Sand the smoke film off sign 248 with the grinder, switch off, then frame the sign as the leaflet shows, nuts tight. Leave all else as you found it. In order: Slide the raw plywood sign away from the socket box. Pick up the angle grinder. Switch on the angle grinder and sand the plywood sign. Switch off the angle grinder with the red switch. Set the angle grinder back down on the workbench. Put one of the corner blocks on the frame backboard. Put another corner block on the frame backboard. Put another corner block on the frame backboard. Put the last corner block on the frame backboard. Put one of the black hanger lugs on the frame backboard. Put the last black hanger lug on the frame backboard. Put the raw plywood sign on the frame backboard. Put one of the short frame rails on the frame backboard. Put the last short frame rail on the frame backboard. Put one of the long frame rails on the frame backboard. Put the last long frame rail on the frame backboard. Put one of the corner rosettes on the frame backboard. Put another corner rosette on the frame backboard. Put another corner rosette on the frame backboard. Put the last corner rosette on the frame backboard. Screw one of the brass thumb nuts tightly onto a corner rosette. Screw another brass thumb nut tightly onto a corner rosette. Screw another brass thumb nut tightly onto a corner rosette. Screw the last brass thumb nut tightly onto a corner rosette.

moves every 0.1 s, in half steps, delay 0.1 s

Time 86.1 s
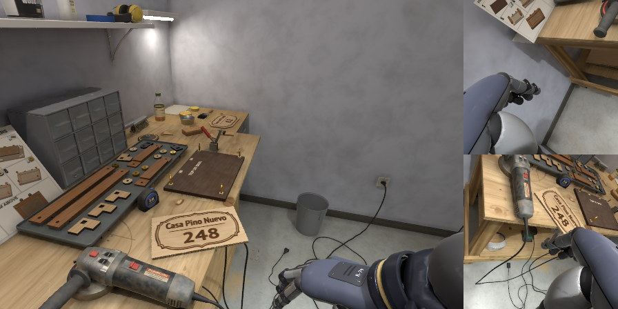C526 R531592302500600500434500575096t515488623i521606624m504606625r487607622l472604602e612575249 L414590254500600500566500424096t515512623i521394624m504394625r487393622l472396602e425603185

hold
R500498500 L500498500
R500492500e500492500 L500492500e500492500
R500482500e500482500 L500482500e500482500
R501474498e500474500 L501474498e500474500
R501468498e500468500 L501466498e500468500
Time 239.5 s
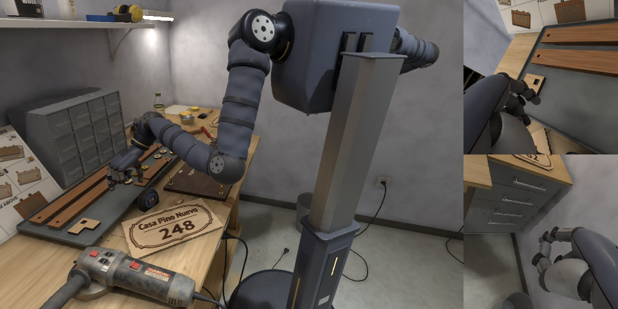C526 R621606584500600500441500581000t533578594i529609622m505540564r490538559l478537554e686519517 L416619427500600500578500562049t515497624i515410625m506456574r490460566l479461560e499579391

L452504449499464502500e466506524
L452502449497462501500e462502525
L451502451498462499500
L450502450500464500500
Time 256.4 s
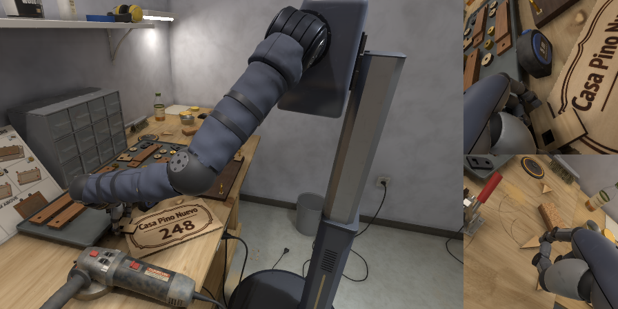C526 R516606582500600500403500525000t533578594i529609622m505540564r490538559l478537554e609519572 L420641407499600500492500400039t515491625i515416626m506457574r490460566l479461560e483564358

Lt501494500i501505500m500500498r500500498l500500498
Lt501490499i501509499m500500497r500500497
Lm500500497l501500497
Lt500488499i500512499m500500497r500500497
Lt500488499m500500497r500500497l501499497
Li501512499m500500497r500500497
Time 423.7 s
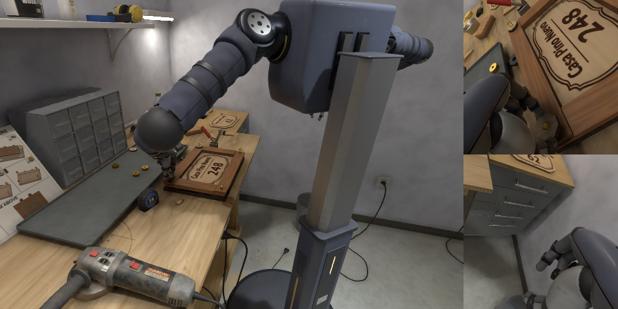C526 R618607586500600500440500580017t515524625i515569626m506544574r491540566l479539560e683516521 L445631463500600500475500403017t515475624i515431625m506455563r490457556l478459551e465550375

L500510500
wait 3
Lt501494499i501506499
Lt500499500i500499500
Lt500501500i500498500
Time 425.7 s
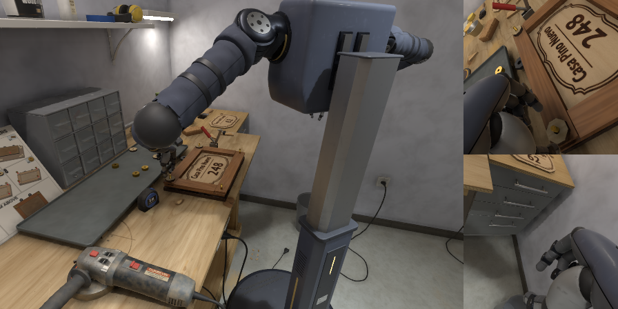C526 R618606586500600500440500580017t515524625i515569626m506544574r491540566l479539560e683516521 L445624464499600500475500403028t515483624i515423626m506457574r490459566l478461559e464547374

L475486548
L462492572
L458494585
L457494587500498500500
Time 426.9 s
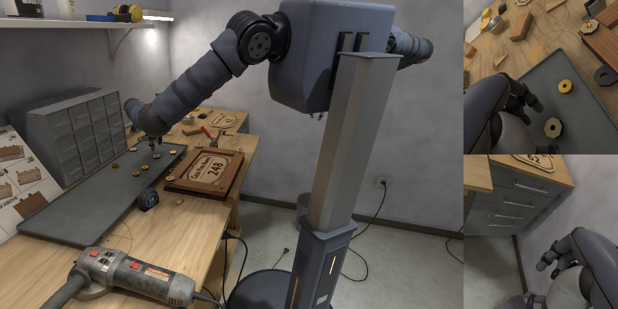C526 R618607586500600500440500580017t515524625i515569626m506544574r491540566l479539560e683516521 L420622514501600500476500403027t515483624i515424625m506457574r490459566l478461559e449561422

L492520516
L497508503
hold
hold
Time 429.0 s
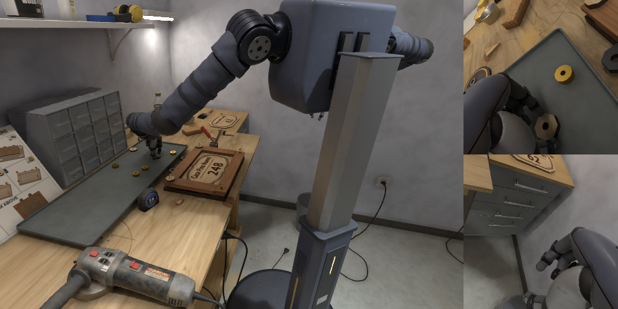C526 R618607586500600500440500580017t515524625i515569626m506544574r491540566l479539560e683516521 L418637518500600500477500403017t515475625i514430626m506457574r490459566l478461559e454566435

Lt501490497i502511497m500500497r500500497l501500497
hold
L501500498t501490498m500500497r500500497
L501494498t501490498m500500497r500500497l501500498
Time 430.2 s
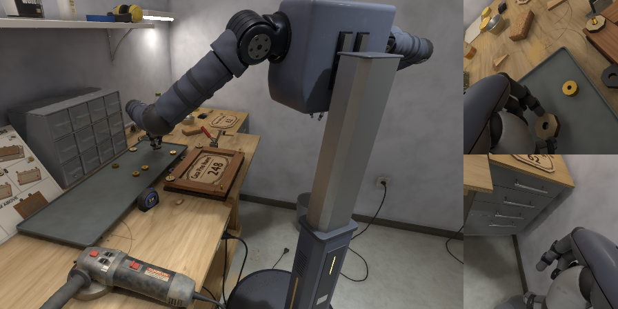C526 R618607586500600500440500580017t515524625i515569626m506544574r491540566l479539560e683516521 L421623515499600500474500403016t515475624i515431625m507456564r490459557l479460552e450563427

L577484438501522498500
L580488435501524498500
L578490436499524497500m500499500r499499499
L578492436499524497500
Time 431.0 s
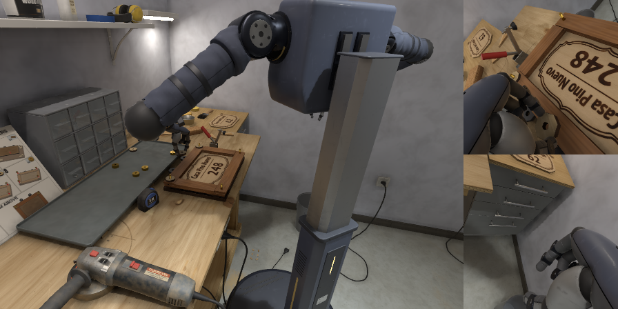C526 R618607586500600500440500580017t515524625i515569626m506544574r491540566l479539560e683516521 L457617485499600500441499419017t515475624i515431625m507455563r490458556l478459551e452551392

L578500436499524497500
L578502436499524497500
L578504436500522500500
L578506434500522500500
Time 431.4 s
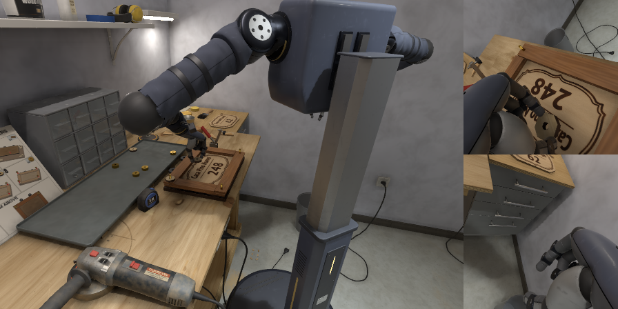C526 R618607586500600500440500580017t515524625i515569626m506544574r491540566l479539560e683516521 L472617473499600500429500429017t515475624i515431625m507455563r490458556l478459551e453545385

L578504436501524498500
L578504436498524499500
L569504444498520499500
L553504457501516498500
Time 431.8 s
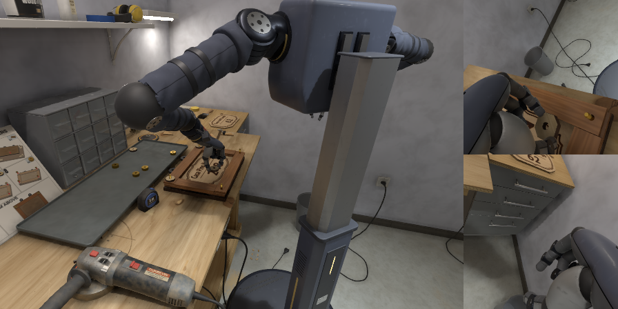C526 R618607586500600500440500580017t515524625i515569626m506544574r491540566l479539560e683516521 L490618459499600500418499443017t515475624i515431625m507455563r490458556l478459551e455539377

L533502473500510500500
L512500489498504499500
hold
hold
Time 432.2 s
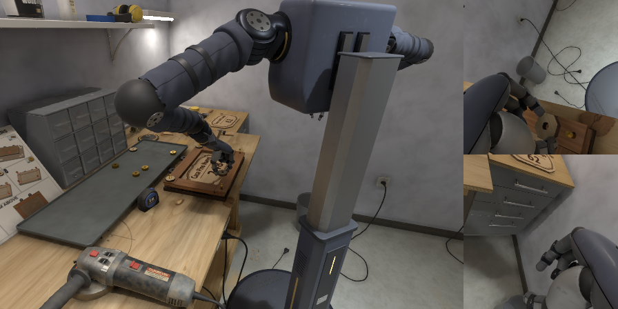C526 R618607586500600500440500580017t515524625i515569626m506544574r491540566l479539560e683516521 L495619454500600500414500448017t515475624i515431625m507455563r490458556l478459551e456537375

hold
L500504489
L498506480
L499510485
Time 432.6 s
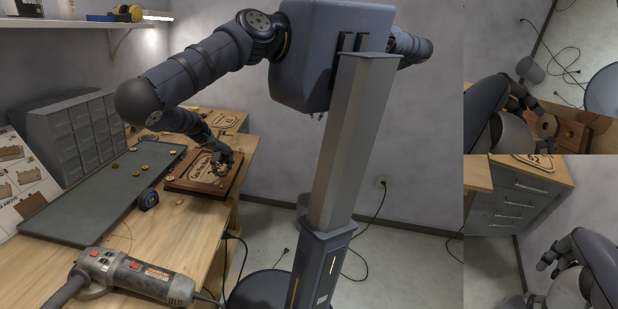C526 R618607586500600500440500580017t515524625i515569626m506544574r491540566l479539560e683516521 L495619452500600500414500448017t515475624i515431625m507455563r490458556l478459551e456536375

L500514494
L501516498
L500518500
L500518500
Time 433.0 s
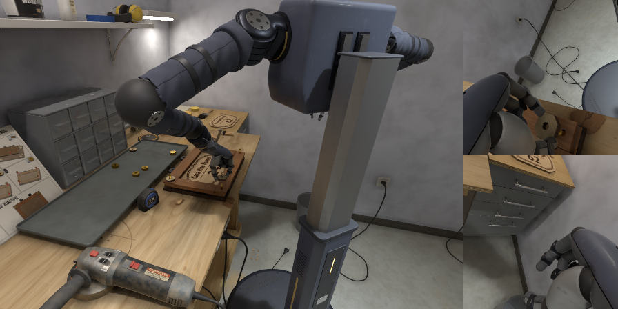C526 R618607586500600500440500580017t515524625i515569626m506544574r491540566l479539560e683516521 L495622451500600499415500448017t515475624i515431625m507455563r490458556l478459551e457536374

L500518500
L498518499
L498518499
L500524500
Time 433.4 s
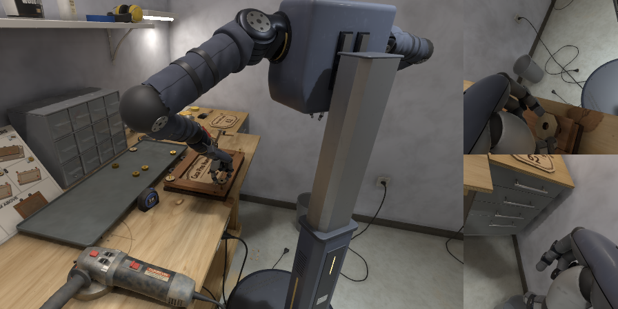C526 R618607586500600500440500580017t515524625i515569626m506544574r491540566l479539560e683516521 L495627451500600499414500448017t515475624i515431625m507455563r490458556l478459551e459540374

L499530502
L500526500
L500518500
L501510498t502490498
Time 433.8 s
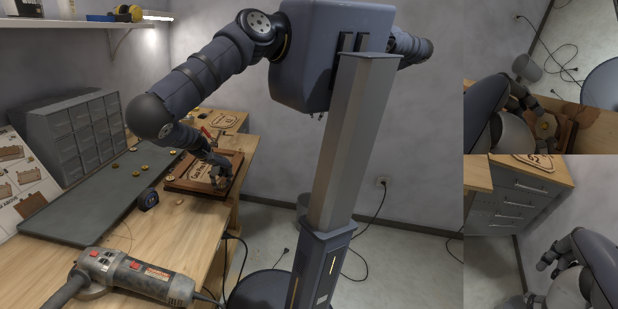C526 R618607586500600500440500580017t515524625i515569626m506544574r491540566l479539560e683516521 L495632451500600499414500448017t515475624i515431625m507455563r490458556l478459551e460543375

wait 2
Lt501492498i501507498
Lt500497500i500502500
Lt500501500i500499500
Lt500502500i500498500
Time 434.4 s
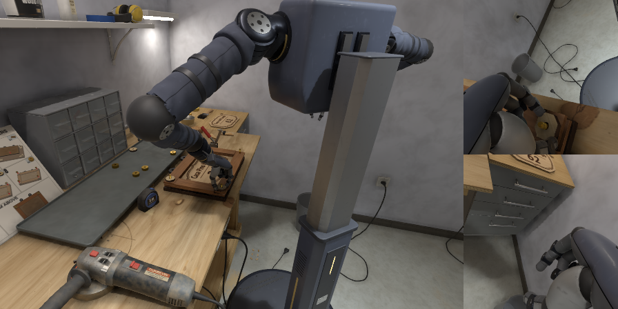C526 R618607586500600500440500580017t515524625i515569626m506544574r491540566l479539560e683516521 L495633451500600500414500448018t516476624i515430625m507455563r490458556l478459551e461544375

Lt500503500i500497500
hold
Li500497500
hold
L500500500
L500490500i500498501
L500476500
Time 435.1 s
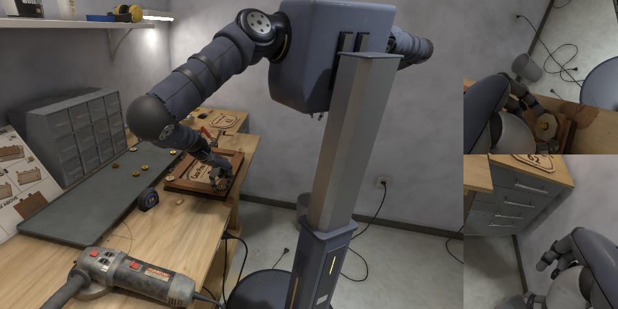C526 R618607586500600500440500580017t515524625i515569626m506544574r491540566l479539560e683516521 L495633451500600500414500448022t515479624i515427625m507455563r490458556l478459551e461544375

L499458502t500501500i500501500m500501505r500502503l500501503e487472493
L497446503i500501500m500501506r500502506e483464494
L482458515500492500500m500500506r500502506l501503504
L460474528500482500500m500500506r500500503l501501504
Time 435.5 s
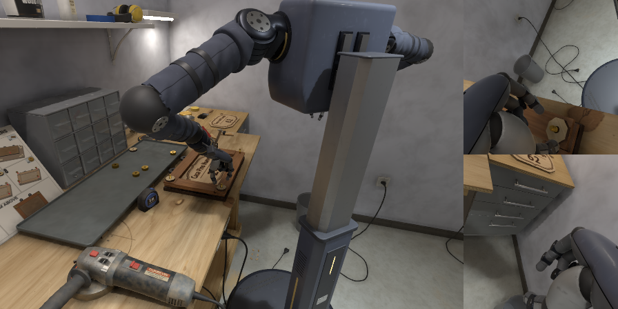C526 R618606586500600500440500580017t515524625i515569626m506544574r491540566l479539560e683516521 L495624451500600500415500448023t515479624i515427625m507456567r490459559l478459553e458538374

L440482545500474500500m500501505r500500502l501501504
L425484556500468500500m500501504r500500502
L417482562500466500500
L417482562500466500500r500500502l500500502
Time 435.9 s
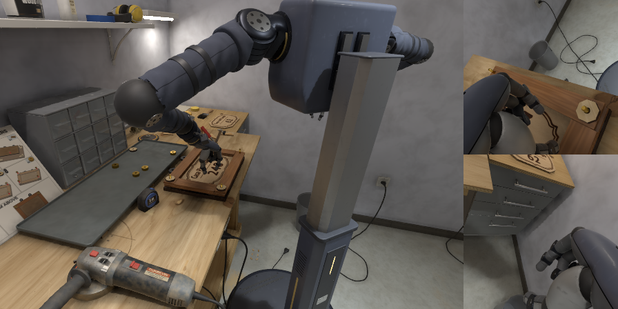C526 R618607586500600500440500580017t515524625i515569626m506544574r491540566l479539560e683516521 L482619460500600500426500433023t515480624i515427625m507457573r490460563l479461558e455537376

L419482561502466501500r500500502
L419482561502464501500
L419482561499464502500
L419482561499466502500
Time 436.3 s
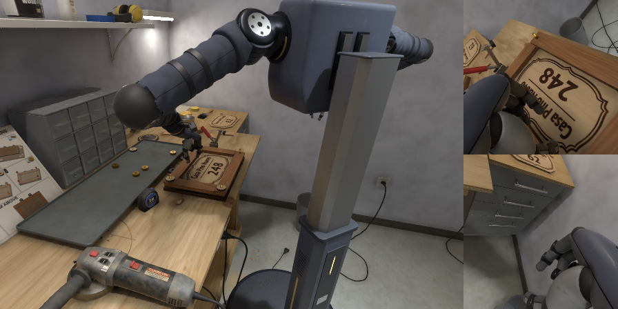C526 R618607586500600500440500580017t515524625i515569626m506544574r491540566l479539560e683516521 L464615474500600500446500416023t515480624i515427625m507457574r490460566l478461560e453541381

L419482561502466501500
L419484561502466501500
L419486561499464502500
L417486560499464502500
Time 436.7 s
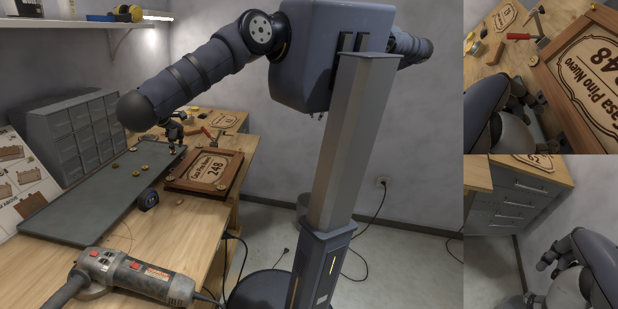C526 R618607586500600500440500580017t515524625i515569626m506544574r491540566l479539560e683516521 L446611488500600500470500404023t515480624i515427625m507457574r490460566l478461560e450546390

L419488561502466501500
L419490563502466501500
L419492563499464502500
L417494560499464502500
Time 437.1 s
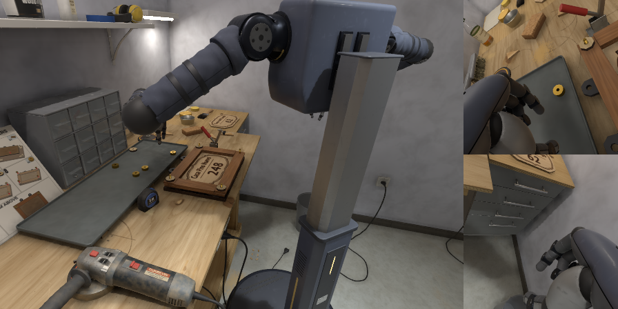C526 R618606586500600500440500580017t515524625i515569626m506544574r491540566l479539560e683516521 L425609503501600500501500400023t515480624i515427625m507457574r490460566l478461560e447554406

L417494560501464503500
L419494561501464503500
L419494563501466503500
L419494563499466502500
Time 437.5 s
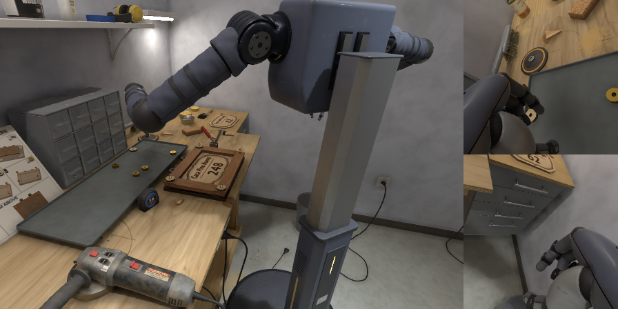C526 R618606586500600500440500580017t515524625i515569626m506544574r491540566l479539560e683516521 L409607515501600500525500403023t515480624i515427625m507457574r490460566l478461560e446557420

L417494562499464502500
L420494559501464503500
L435496547501472503500
L455498533499480502500
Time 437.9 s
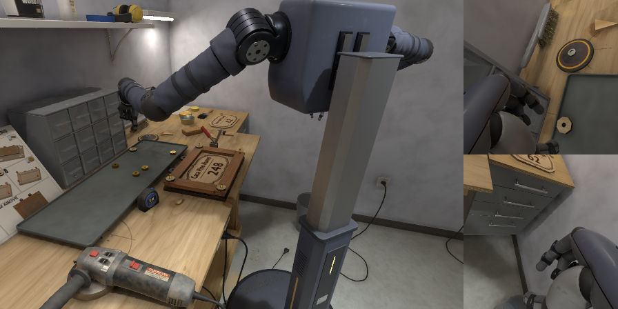C526 R618607586500600500440500580017t515524625i515569626m506544574r491540566l479539560e683516521 L389606531501600500552500415023t515480624i515427625m507457574r490460566l478461560e446554446

L478498515
L492500504
hold
L501500498501500503500
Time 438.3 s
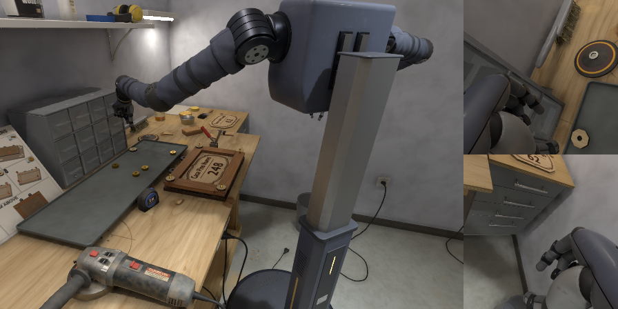C526 R618607586500600500440500580017t515524625i515569626m506544574r491540566l479539560e683516521 L385606534501600500557499418023t515480624i515427625m507457574r490460566l478461560e446552451

hold
hold
L500502500
R500498500e501502498 L500506500e501506503
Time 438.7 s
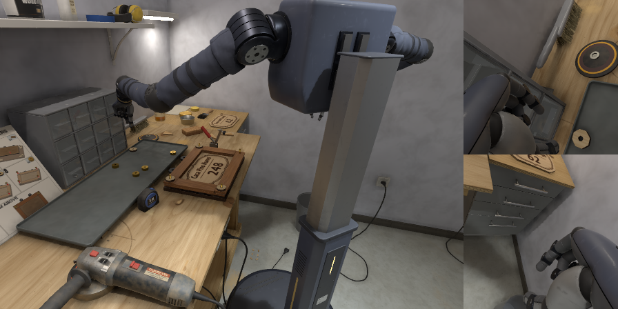C526 R618607586500600500440500580017t515524625i515569626m506544574r491540566l479539560e683516521 L385605534500600500557500418023t515480624i515427625m507457574r490460566l478461560e446553450

Re503506497 L500512500e499514502
Re504510495 L501518498e500520500
Re507512492 L500524500e500526500
Re507516492 L500532500e500532500
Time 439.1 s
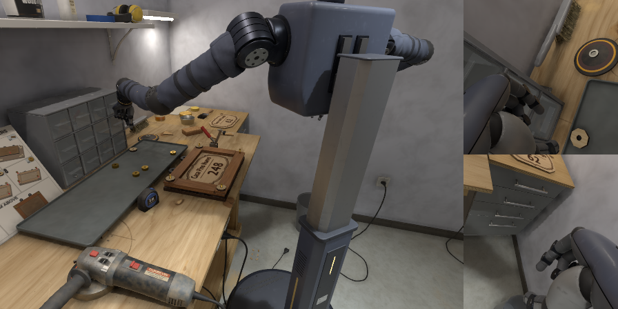C526 R618606586500600500440500580017t515524625i515569626m506544574r491540566l479539560e684518520 L385609534500600500557500418023t515480624i515427625m507457574r490460566l478461560e446557450

R500498500e508520490 L500536500e498536499
Re508520490 L500536500e498538499
Re506522489 L500536500e500538500
Re506522489 L500534500e500536500
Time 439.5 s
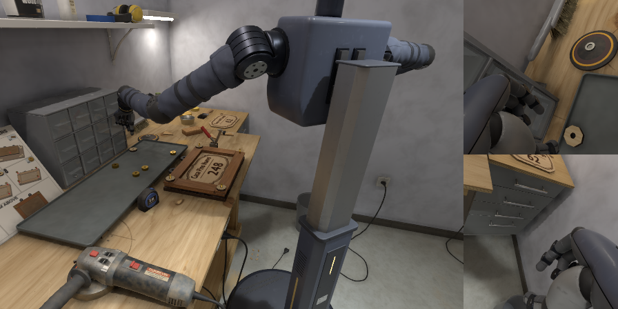C526 R618606586500600500440500580017t515524625i515569626m506544574r491540566l479539560e685521518 L385616534500600500557500418023t515480624i515427625m507457574r490460566l478461560e446563450

Re505522491 L500532500e500534500
R500500500e505518493 L500528500e500528500
Re504514495 L500522500e500522500
R500502500 L501516498e500516500
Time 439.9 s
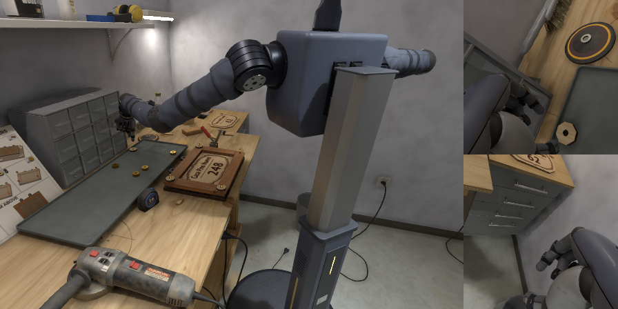C526 R618606586500600500440500580017t515524625i515569626m506544574r491540566l479539560e686526516 L385623534500600500557500418023t515480624i515427625m507457574r490460566l478461560e446571450

Le500508500
L500502500
hold
hold
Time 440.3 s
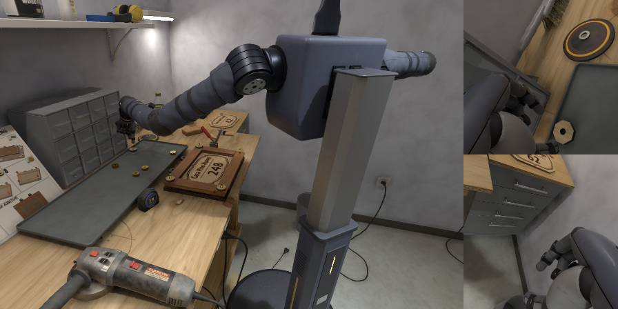C526 R618606586500600500440500580017t515524625i515569626m506544574r491540566l479539560e686527516 L385625534500600500557500418023t515480624i515427625m507457574r490460566l478461560e446573450

L502512501t500498500i500502500
L502524501t500495500i500505500
L500528500
L500526500500498500500t500495500i500505500
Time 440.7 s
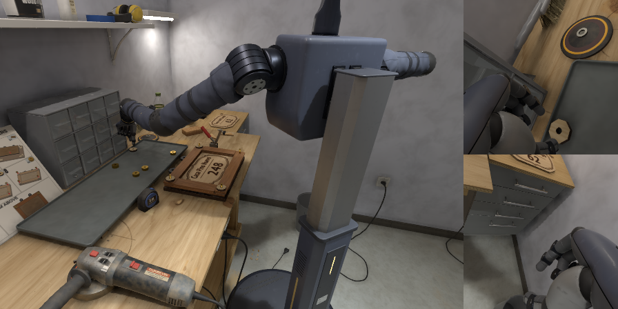C526 R618607586500600500440500580017t515524625i515569626m506544574r491540566l479539560e686527516 L385629534500600500557500418018t516477624i515430625m507457574r490460566l478461560e447573451

L501524503t500496500i500505500
L502524501t499496500i500505500
L500520500t499496500i500505500
L500518500t499496500i500505500
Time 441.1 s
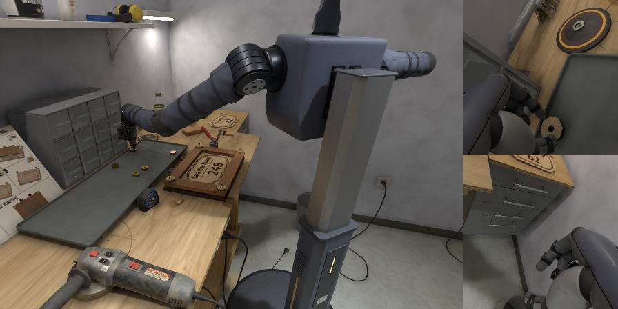C526 R618607586500600500440500580017t515524625i515569626m506544574r491540566l479539560e686527516 L385634534500600500558500419010t515472624i515435626m507457574r490460566l478461560e448574453

L504510499t500496500i500505500
L511506498t500495500i500506500
L517506495t501497499i501504499l500500499
L519506494498500499500t501493498i501508497m500500498r500500498l500499498
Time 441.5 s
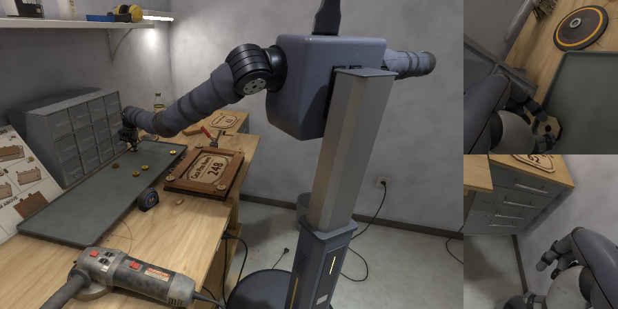C526 R618607586500600500440500580017t515524625i515569626m506544574r491540566l479539560e686527516 L387636534500600501558501419006t514469625i515438627m507457574r490460566l478461560e449575453

L517506493t501488496i502512495m500500497r500500497l501500497
L517504493m500500497l501499497
L510494495m500500497r500500497
L503486497m500500497r500500497l501499498
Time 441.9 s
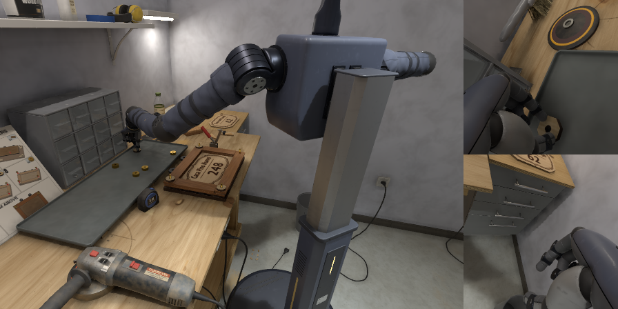C526 R618607586500600500440500580017t515524625i515569626m506544574r491540566l479539560e686527516 L390636533500600500558500419007t514469625i515438626m507456571r490460563l479460557e450578449

L500488500m500500497l500500498
Lm500500497r500500497l500500498
hold
Lm500500497r500499497l500499498
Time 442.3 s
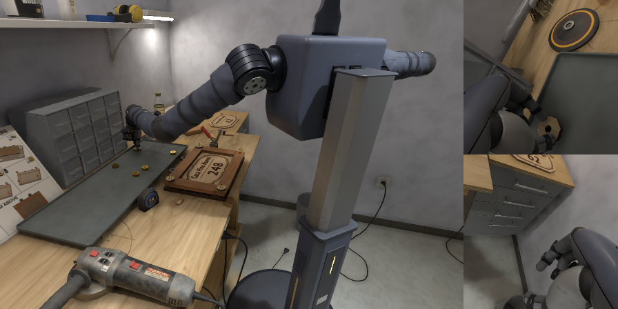C526 R618607586500600500440500580017t515524625i515569626m506544574r491540566l479539560e686527516 L391634533500600500558500419007t514470625i515438626m507456567r490460560l479460554e449578448

L500496500t502488496
L498482499t501494498i501506498m499500500r500500501l501500500
L498468499t501505500i500494500m499499504r500502503l501502503
L498462499t501512500i500486500m500500504r500501506l501503504
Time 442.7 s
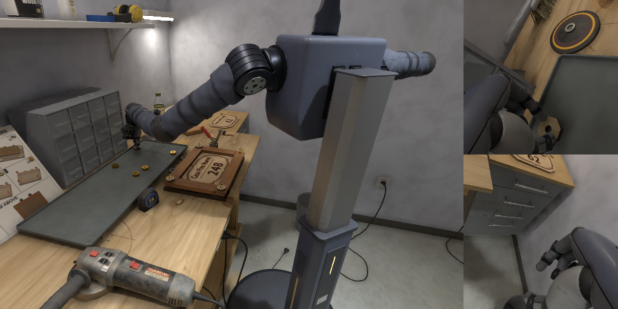C526 R618607586500600500440500580017t515524625i515569626m506544574r491540566l479539560e686527516 L390631533500600500558500419008t515470624i515438625m506456566r490460559l479460553e449577447

L497464501t500514500i499485500m500502505r500500505l500501505
L497478501t500509500m500502505
Li500497500m500500505r500499503l500499503
L500500500
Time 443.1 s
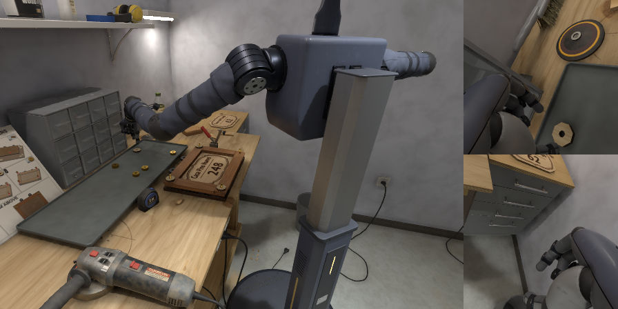C526 R618607586500600500440500580017t515524625i515569626m506544574r491540566l479539560e686527516 L390625533500600500558500419026t515482624i515423625m506458572r490460564l479461558e447576447

hold
L500502500
L501514498
L501530498
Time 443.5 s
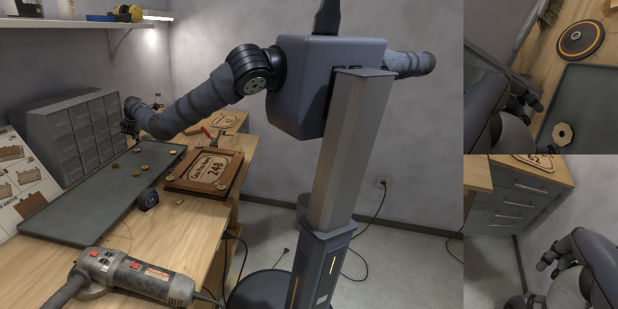C526 R618607586500600500440500580017t515524625i515569626m506544574r491540566l479539560e686527516 L390626533500600500558500419027t515483624i515424625m506456574r490460566l479461560e448576447

L501546496
L501550498
L501540498
L500526500502502501500
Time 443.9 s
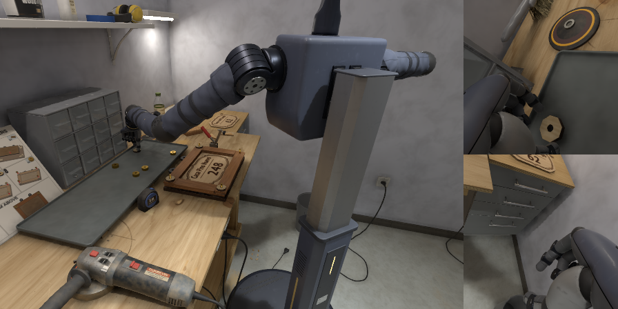C526 R618607586500600500440500580017t515524625i515569626m506544574r491540566l479539560e686527516 L390635533500600500558500419027t515483624i515424625m506456574r490460566l479461560e449578448

hold
L501502498500500500500
L501502498
hold
